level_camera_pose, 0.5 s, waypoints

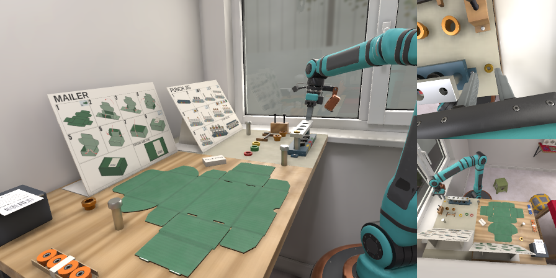R 441 261 1152, -14 99 1, 45 5 89, 30. Camera 331, -2 27 96, 100 7 0
R610565538486599501545505589030

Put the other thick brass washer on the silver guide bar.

R611571539486599502546505588030
